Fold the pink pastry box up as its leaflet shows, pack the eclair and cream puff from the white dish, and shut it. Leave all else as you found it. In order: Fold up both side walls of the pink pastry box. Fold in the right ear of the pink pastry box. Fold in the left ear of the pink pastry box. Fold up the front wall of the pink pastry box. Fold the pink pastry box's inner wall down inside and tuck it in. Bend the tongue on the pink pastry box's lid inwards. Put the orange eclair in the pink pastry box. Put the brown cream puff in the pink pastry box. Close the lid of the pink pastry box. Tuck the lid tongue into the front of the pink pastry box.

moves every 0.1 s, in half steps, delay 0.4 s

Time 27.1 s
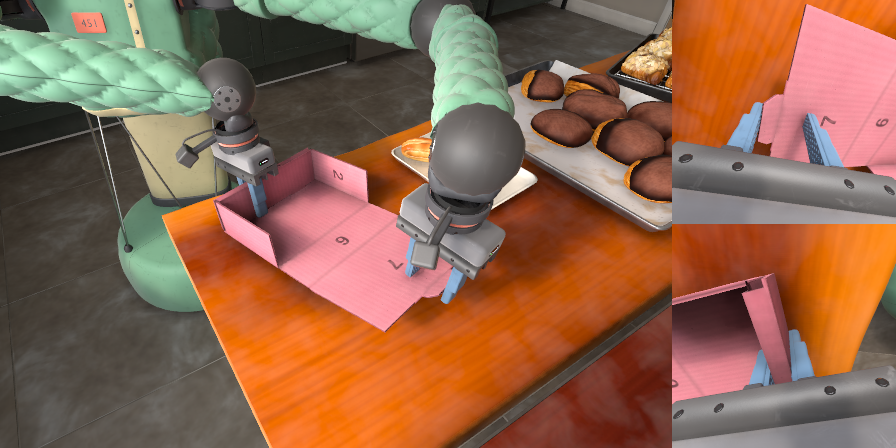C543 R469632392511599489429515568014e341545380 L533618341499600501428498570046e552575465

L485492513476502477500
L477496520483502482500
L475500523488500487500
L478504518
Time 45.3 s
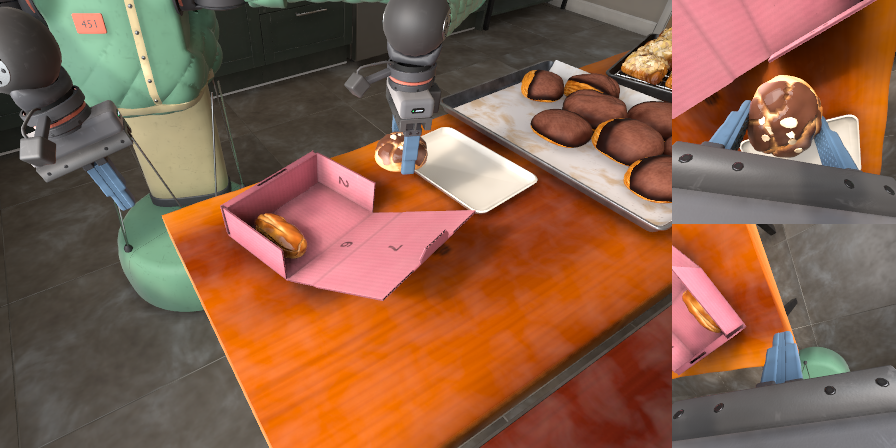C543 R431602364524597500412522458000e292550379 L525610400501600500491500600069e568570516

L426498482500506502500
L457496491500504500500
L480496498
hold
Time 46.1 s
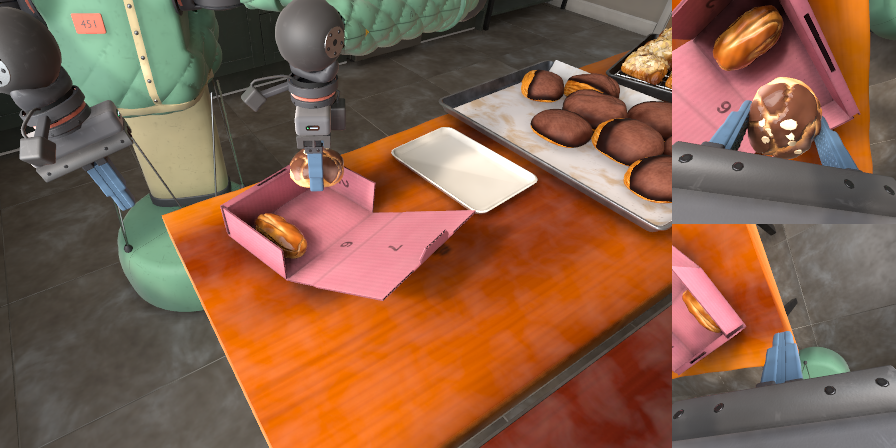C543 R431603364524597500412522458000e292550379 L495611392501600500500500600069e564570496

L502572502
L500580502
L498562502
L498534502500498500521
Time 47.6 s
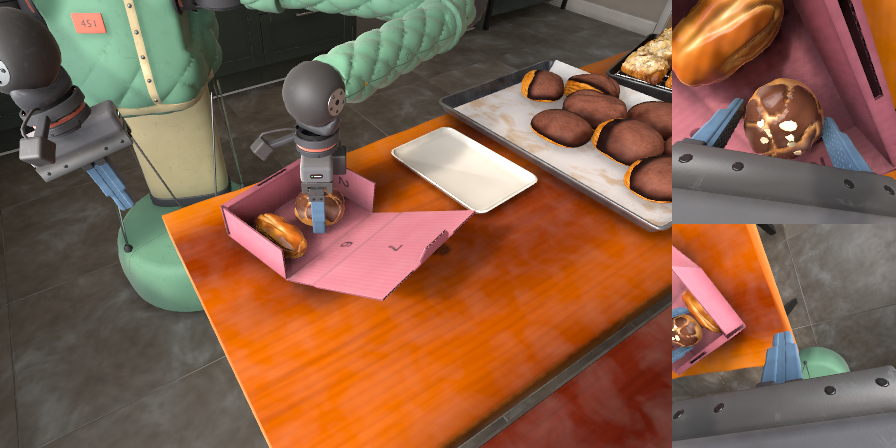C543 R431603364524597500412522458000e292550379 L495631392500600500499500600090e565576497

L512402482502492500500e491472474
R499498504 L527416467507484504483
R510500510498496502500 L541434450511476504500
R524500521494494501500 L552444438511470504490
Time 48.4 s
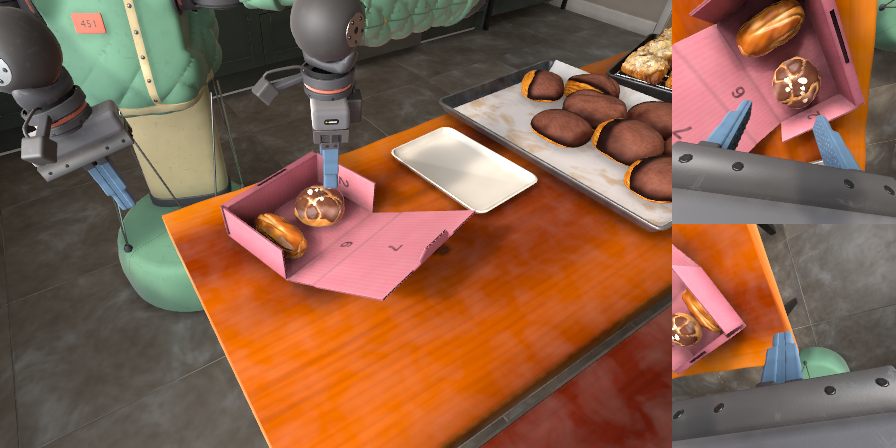C543 R433603365524597499412521457000e295549378 L503602383497600506485494599064e562567489

R550504545489486502500 L556470428511468504500
R549504547489486502500 L559484427511468504490
R548506545491488502500e565494502 L561494427511470504500e461476426
R548504543491488502500 L561498427512470503490e453470424
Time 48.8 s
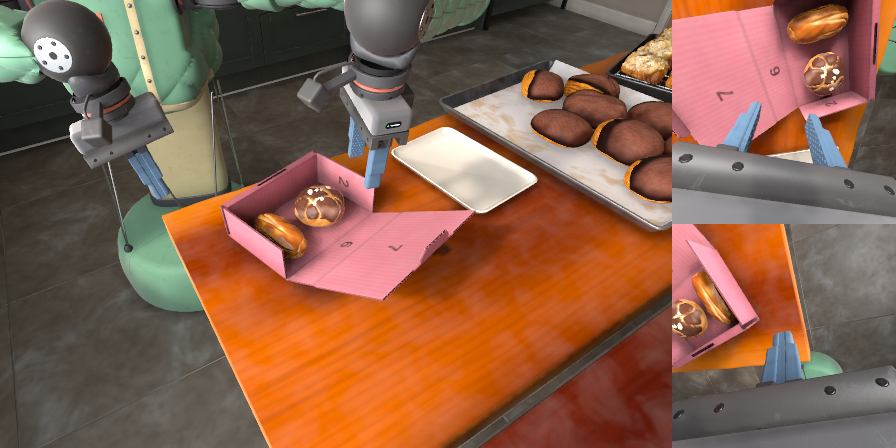C543 R443604374522597495416516448000e306547378 L515592368490599514463483591043e557562477

R550502545489486502500 L563500426512468503500e444486410
R550504545489486502500 L558514431510470502500e441502412
R548504543491488502500 L538548455506480501500
R548504543491488502500 L517578479502490500500
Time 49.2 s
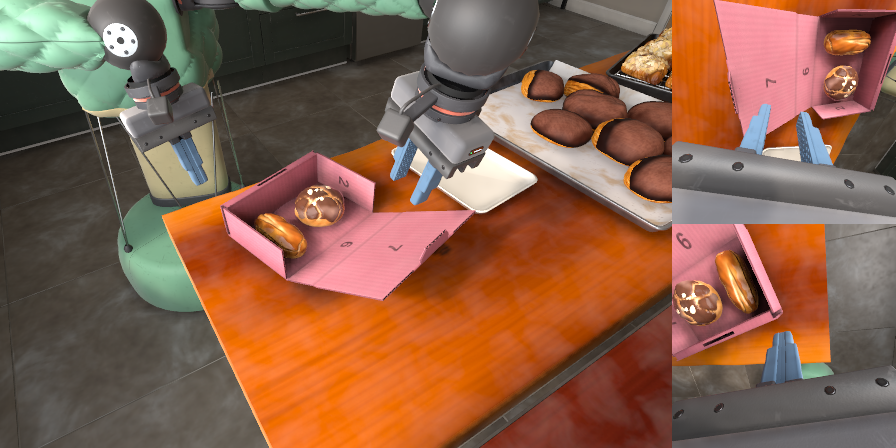C543 R456606384521597489422510438000e319544378 L531589349481596521442472576022e549557463

R543502540491490502500 L502584498500496498500
R536502534492490500500 L497570503500498498497
R523500525 L495550505498500498497
R513498515498496500500 L493532503498500500497e492516490
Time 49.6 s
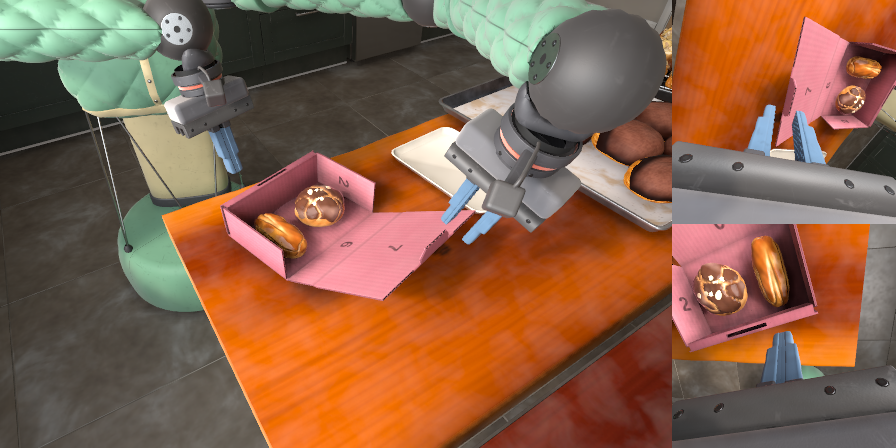C543 R465608393520597485428504431000e332542380 L539596339475594523431466564022e543561453

L495514503e490510481
hold
R498498502498500500500
hold
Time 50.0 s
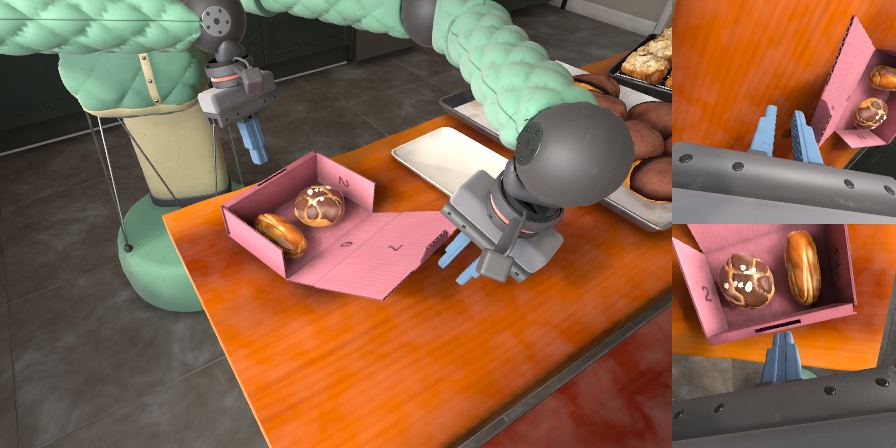C543 R473609399520596482432501427000e339541381 L539611339475594523431466564019e544566454

hold
hold
R504516501502500500500
R508536500 L496496501500500500506
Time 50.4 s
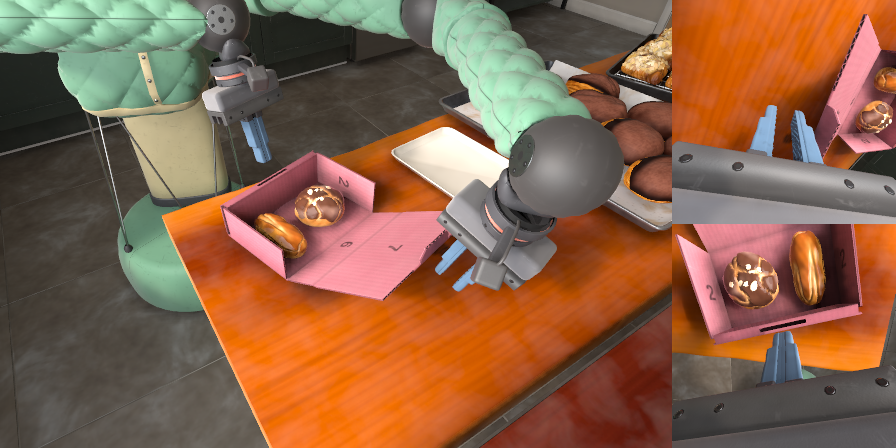C543 R473609399520596481432500426000e340541381 L539612339475594523431466564019e544566454

R506536499 L495498503
R502522500 L494498507500500500511
R498512502 L492498510
R497512503 L489494514502500500520
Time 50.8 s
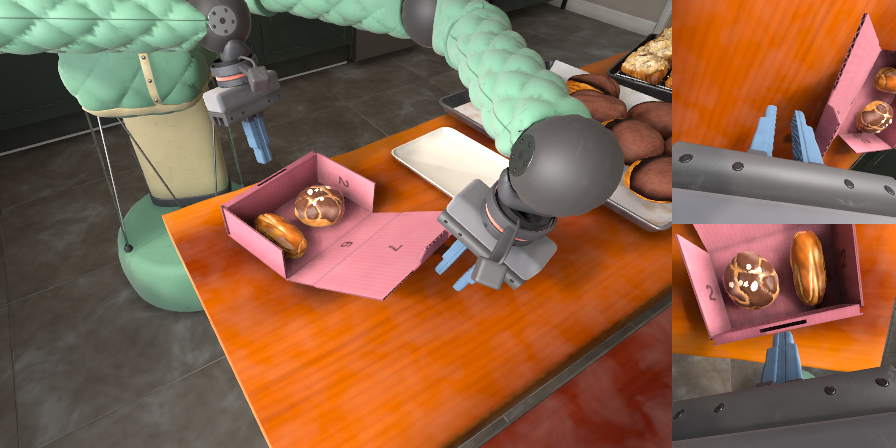C543 R474612399520596482433500426000e341543381 L539612339475594523431466564019e544566454

L479484520503500503500
L467472530505500505521
L455456539
L447450546502502500511e513486523
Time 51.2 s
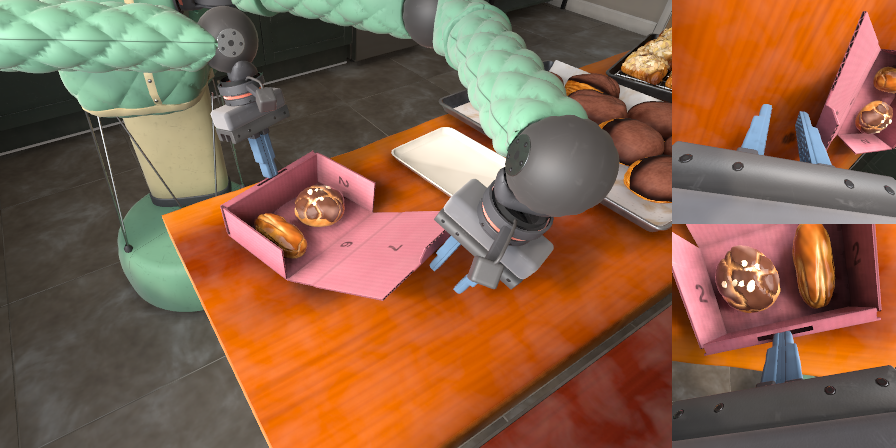C543 R475616399520596482432500426000e342545380 L538612340475594523431466564040e545566455

L442464553502502500500e517494526
L439490555502500500500e518508530
L437520556503500503500
L432544559505500503500
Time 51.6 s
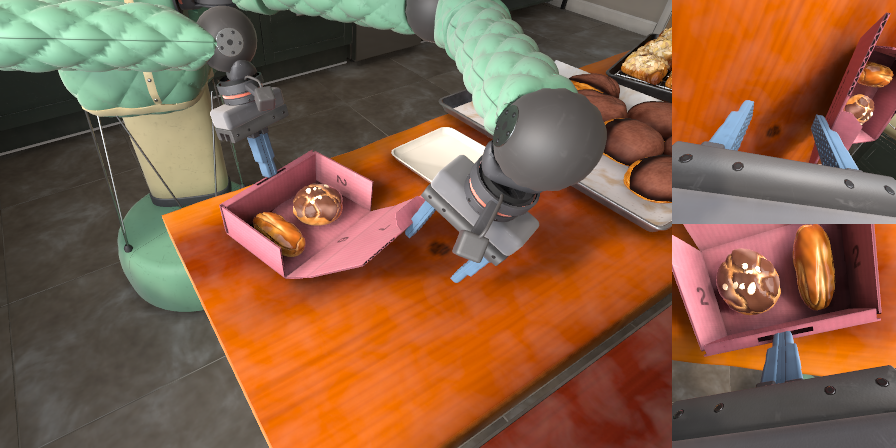C543 R475616399520596481432500426000e342545380 L531604347472593525432462562078e548563460

L436540558505500505500
L438538560505500507500
L438540558503500505500e515522528
L439540556503500503500e510518521
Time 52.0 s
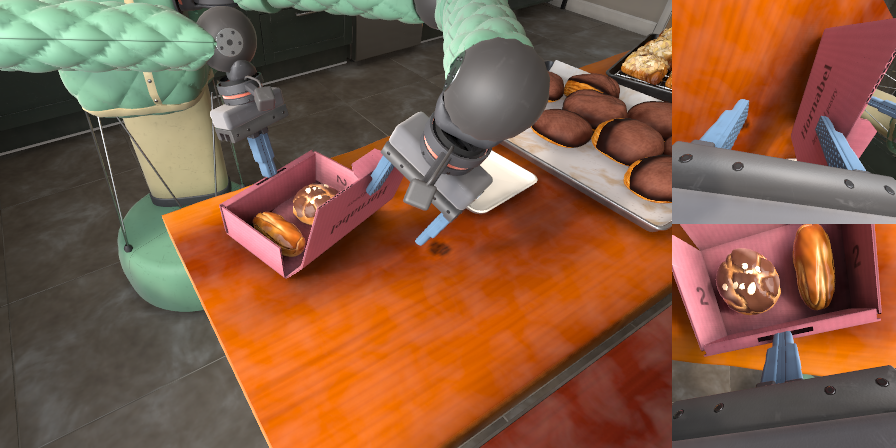C543 R475616399521596481432500426000e342546381 L519603358470591529433458561080e553566468

L447522548e507516514
L454510541502500502500e504512511
L467496530502502502500
L480494518503502503500
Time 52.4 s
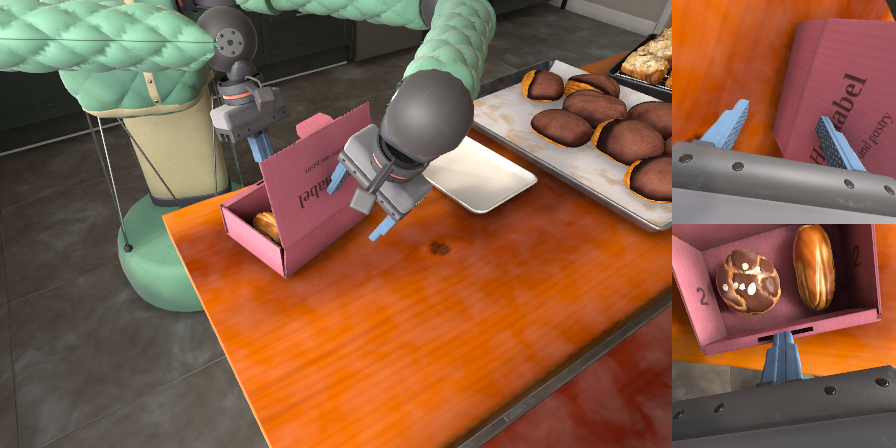C543 R475616399520596481432500426000e342545380 L506612370466589531434454560080e557569476

R498498502 L490496508503500503500
R492486507502500502500 L495498503
R477480520510500510500 L495500505498500498500
R462480533519500518500 L495500505495500495500
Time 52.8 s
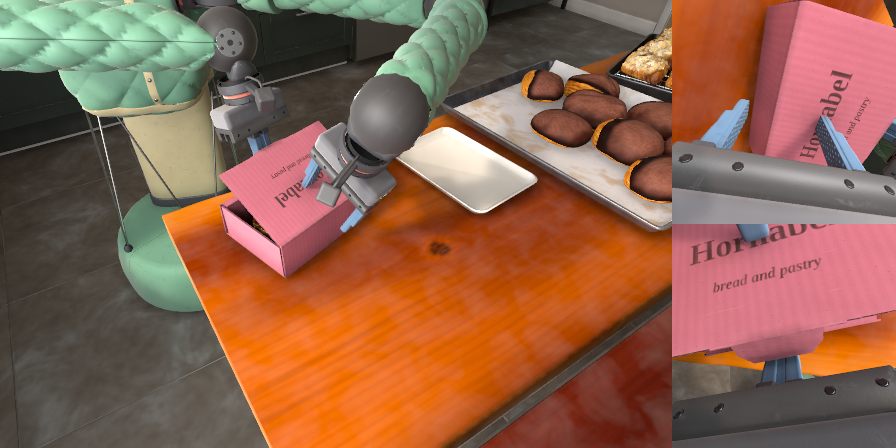C543 R475616399520596481432500426000e342545380 L498614378465588533435452559080e558570479

R467484528522500523500 L492506507490500490500
R482488517520500523500 L492510509488500487500
R494494507513500515500 L497508505491500492500
hold
